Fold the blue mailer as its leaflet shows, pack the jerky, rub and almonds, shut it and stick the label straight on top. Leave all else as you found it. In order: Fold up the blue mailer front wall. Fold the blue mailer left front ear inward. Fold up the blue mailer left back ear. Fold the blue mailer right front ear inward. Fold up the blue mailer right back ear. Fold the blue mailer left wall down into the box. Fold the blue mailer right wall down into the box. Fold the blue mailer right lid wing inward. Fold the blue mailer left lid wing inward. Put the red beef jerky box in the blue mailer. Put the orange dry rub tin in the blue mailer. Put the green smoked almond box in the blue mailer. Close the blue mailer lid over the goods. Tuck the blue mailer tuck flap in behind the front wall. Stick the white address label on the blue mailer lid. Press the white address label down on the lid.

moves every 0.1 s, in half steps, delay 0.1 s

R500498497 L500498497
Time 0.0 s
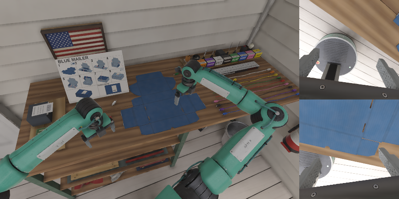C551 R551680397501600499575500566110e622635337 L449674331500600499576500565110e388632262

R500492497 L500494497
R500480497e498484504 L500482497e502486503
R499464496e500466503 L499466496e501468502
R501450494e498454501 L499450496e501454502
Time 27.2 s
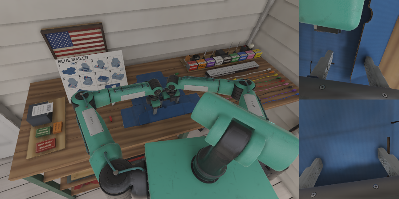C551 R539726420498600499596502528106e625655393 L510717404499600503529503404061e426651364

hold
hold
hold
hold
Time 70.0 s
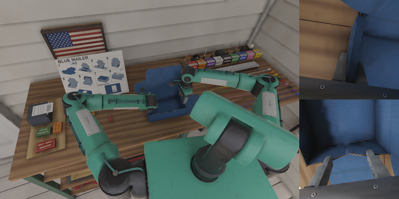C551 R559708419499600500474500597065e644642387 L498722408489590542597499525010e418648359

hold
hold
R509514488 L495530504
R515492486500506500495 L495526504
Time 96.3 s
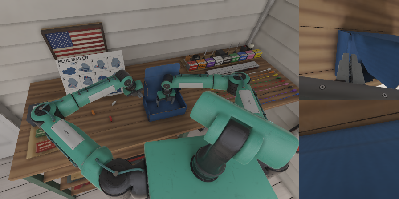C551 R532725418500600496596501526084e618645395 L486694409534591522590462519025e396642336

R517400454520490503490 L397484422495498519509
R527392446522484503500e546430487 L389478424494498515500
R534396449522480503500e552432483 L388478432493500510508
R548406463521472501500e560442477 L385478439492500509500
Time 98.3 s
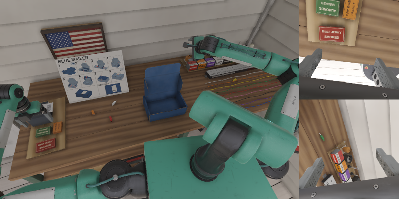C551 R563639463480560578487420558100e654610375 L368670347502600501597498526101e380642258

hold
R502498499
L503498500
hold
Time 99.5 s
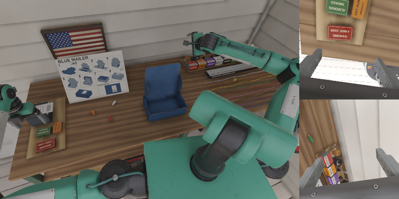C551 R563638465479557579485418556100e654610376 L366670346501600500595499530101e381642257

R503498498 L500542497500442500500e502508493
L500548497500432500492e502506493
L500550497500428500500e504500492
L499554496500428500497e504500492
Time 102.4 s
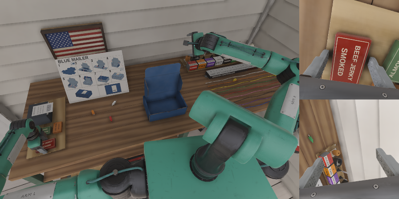C551 R563638465479557579485418556100e654610376 L357723342500600500463500593070e381642255

hold
hold
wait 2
L504464499e504506495
L510432500501502502500e504508489
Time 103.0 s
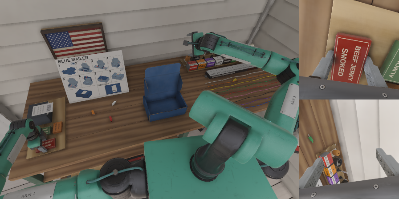C551 R563638465479557579485418556100e654610376 L357722342501600500463501593057e381643254

L528420506501508502500e503506490
L548426513500514500500
L577428524499520498500
L600428534500528500500
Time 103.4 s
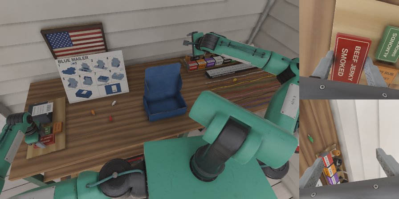C551 R563637465479557579485418555100e654610376 L364707344500600500470500595057e382643253

L619444540500538500500
L626464539500544500500
L633482542499550498500
L634492543500552500500
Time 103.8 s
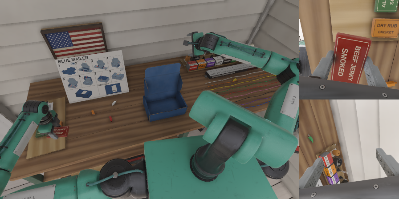C551 R563638465479557579485418556100e654610376 L388697352499600500497500600057e380642260

L637498546500554500500
L635498545502556499500
L635496545500556497500
Re497502502 L634498543500554500500e501488616
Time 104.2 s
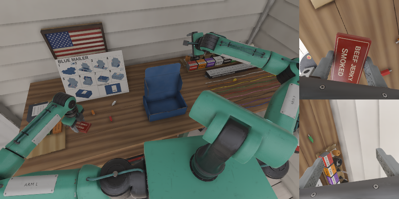C551 R563638465479557579485418556100e654610376 L415697362500600500536500593057e378642278

L637498544500554500500
L634496546500554500500
L637498544500556500500
L635496545502554499500e539490639
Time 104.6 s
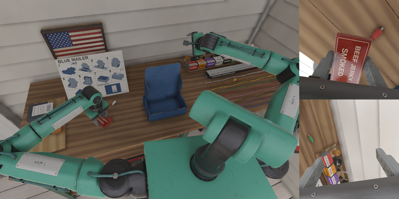C551 R563638465479557579485418556100e654610376 L443697371500600500570501572057e381639306

L635496545502552499500e553488641
L634498543500548500500e564492640
L633500542500542500500e574494632
L634498543502534499500e589494629
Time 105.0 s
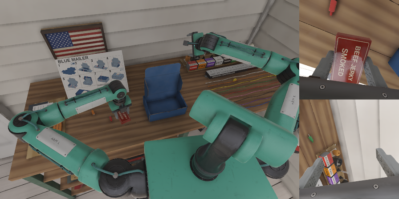C551 R563638465479557579485418556100e654610376 L471697380500600500591500542057e395637335

L633500544502524499500e593500618
L631500546502516499500e600498607
L631502543
L627502544
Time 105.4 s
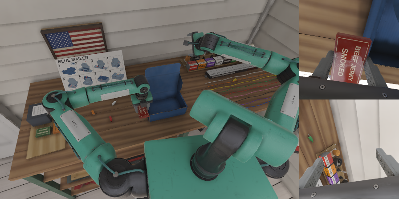C551 R563638465479557579485418556100e654611375 L499698390500600500597500526057e416636358

L608504548
L585508555
L558512566
L538520572e558512529
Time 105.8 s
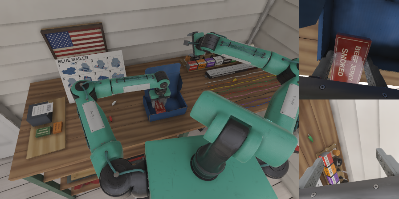C551 R564638465479557579486418556100e654611375 L521699400500600500597500526057e435639370

L518534559
L506552541
L497578522
L494590512
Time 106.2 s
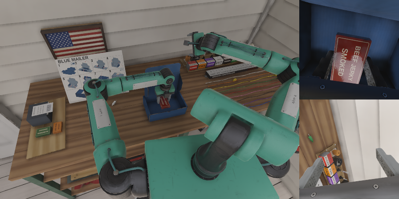C551 R564638465479557579486418556100e654610376 L526708411500600500596500526057e441644373

L495580504500500500500e508542501
L497554500500500500517e510524503
L497526500e507512502
Le503508500
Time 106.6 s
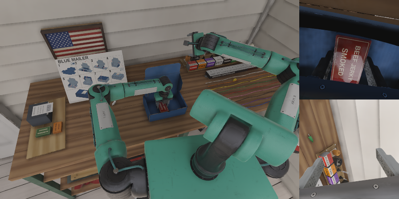C551 R563638465479557579486418556100e654610375 L526723413500600500596500526074e443650373

hold
hold
hold
hold
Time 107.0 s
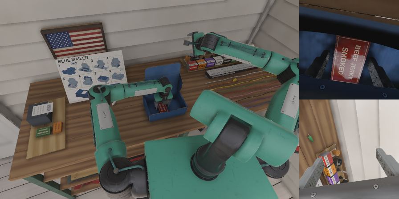C551 R563638465479557579486418556100e654610375 L525723413500600500596500526074e442651373

hold
hold
L498498497
L496498495
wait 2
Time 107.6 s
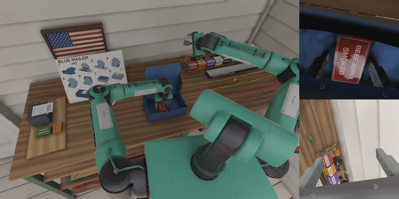C551 R563638465479557579486418556100e654610375 L525723412500600500596500526074e442651373

hold
L500470493
L501438484500500500495
L502414466
L500412447e481454495
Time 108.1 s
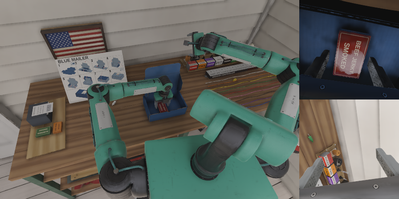C551 R563638465479557579486418556100e654610375 L525715410500600500596500526069e440646372

L491422442e470456488
L477440447500500500497
L452460454
L427474458
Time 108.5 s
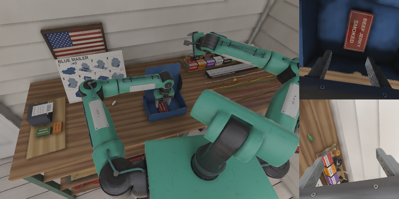C551 R564638465479557579486418556100e654610376 L522701400500600501596500526066e432638368

L398486452
L380492449e396496426
L370494449e392496412
L368494453e397498402
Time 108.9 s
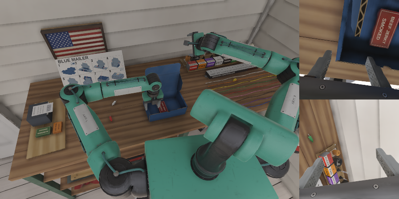C551 R563638465479557579486418556100e654610376 L501698390500600501596500526066e411637354

L367496456e403504393
L368496463e411506387
L367498468e425504386
L364500471e435502383
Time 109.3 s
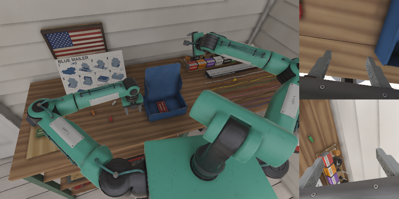C551 R563638465479557579486418555100e654610375 L473697382501600500596499526066e392638330

L365500472
L365498475
L368500476
L365500475
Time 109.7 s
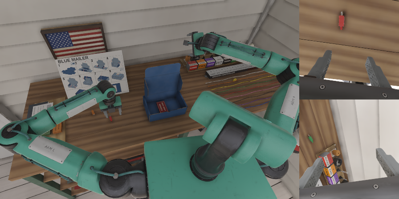C551 R563637465479557579485418555100e654611375 L445697377501600500596499526066e381640305

L368500476
L368498476e489502413
L366498474e493500422
L365500475e496502432
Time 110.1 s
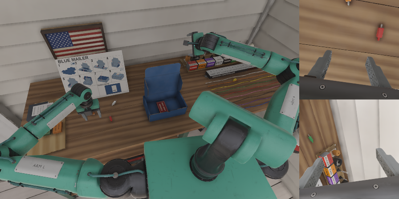C551 R563637465479557579485418555100e654610376 L417698373501600500596499526066e378641285

L366504474
L371508476
L372518477
L372528477
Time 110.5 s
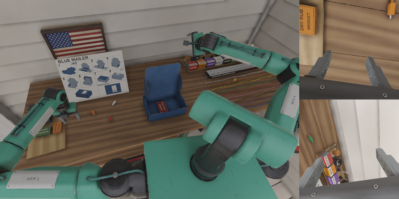C551 R563638465479557579485418555100e654610376 L388699368501600500596499526066e378642274

L389532480
L413528481
L451516489
L485504497
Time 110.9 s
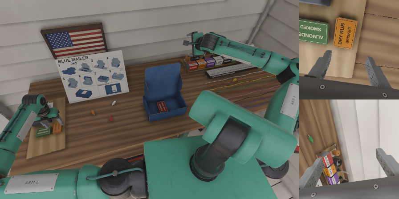C551 R563638465479557579485418556100e654610376 L366706364501600500596499526066e378642271

hold
hold
hold
L502498499
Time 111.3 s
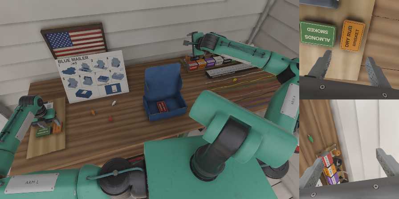C551 R563638465479557579485418556100e654610376 L366706364501600500596499526066e378642271

L503498500
L506498501
hold
hold
hold
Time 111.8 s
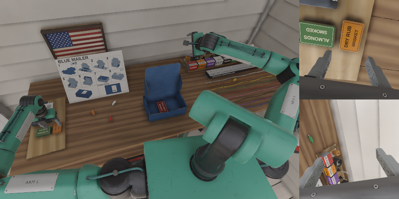C551 R563638465479557579485418556100e654610376 L366706364501600500596499526066e378642272

L503496500500482500503
L502496503500462500506
L505496506500446500500
L503496508500436500504
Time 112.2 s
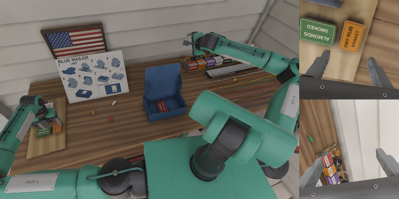C551 R563638465479557579485418556100e654610376 L366706365501600500590500543072e378642273

L503494508500432500500
L503494508500430500503
L506496508500430500500
L506496508500430500504
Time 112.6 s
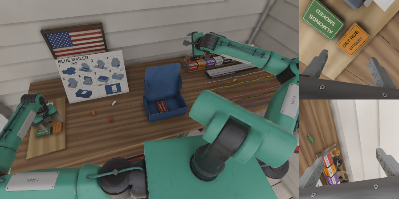C551 R563638465479557579485418556100e654610376 L367706367500600500559500580079e378642275

L505496509500430500500
L503496508502430499503
L503496508502430499500
L505496506500432500500
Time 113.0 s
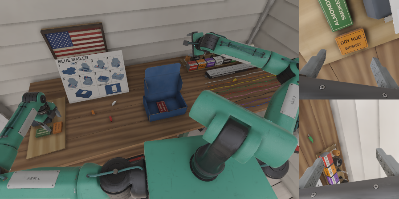C551 R563638465479557579485418556100e654610376 L367706369501600500513500599086e378643276

L505496506500440500500
L504496505500454500500
L504496502500474500500
L503496500500492500503
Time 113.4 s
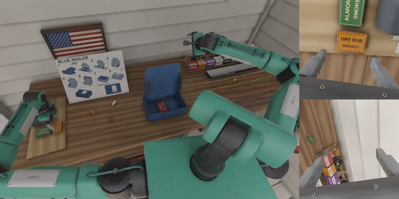C551 R563638465479557579485418556100e654610376 L368705371501600500474500597086e378643278

hold
hold
L503498498
hold
hold
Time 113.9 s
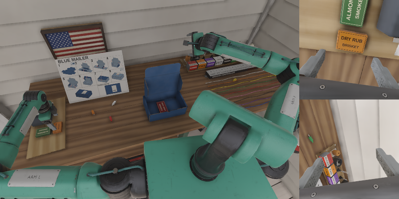C551 R563638465479557579485418556100e654610376 L368705371501600500473500596089e378643278

hold
L493522498500500500497
L483548498
L482560499
L487556500501500502500
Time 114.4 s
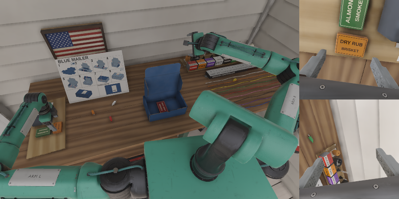C551 R563638465479557579485418556100e654610376 L365712371501600500473500596086e378644279

L496548498
L502538499
L502522499
L502506499
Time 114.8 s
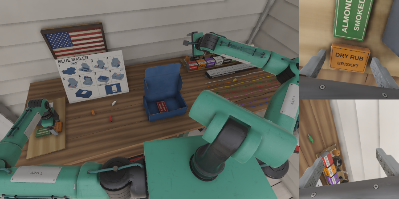C551 R563638465479557579485418556100e654610376 L364722371500600500473500596086e378645280

hold
L503496498500500500480
hold
hold
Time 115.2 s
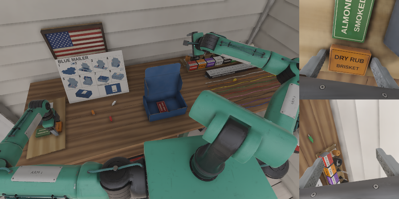C551 R563638465479557579485418556100e654610376 L364723370500600500473500596074e378645280

hold
hold
hold
L504466499
L507434500500502500500
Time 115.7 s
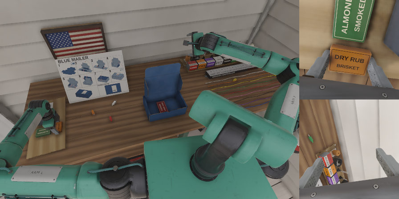C551 R563638465479557579485418556100e654610376 L364721371500600500473500596070e378645280

L526422501500506500500
L550428502500510500500
L580428506500518500500
L603428512500526500500
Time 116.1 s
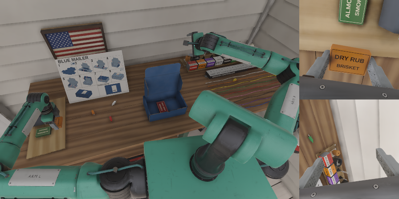C551 R563638465479557579485418555100e654610376 L374705371500600500481500598070e378643278

L619442514500538500500
L629462514500546500500
L637482514500552500500e501498544
L641492516500556500500e500498556
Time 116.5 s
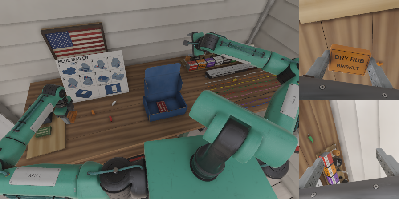C551 R563638465479557579485418556100e654610376 L399697375500600501512499599070e378643283

L641498516499558498500e504502568
L642498514499558498500e508504580
L642498514500558500500e512504584
L639498514500558500500e517500595
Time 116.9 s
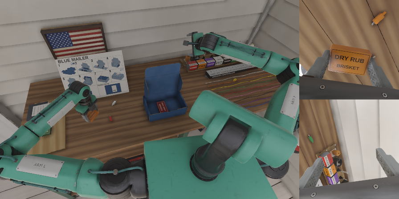C551 R563638465479557579485418556100e654610376 L428697378500600500551500586070e380643298

L639498514500558500500e526504603
L638496515500556500500e535506612
L639498514500556500500e543506616
L641498516500554500500e555506621
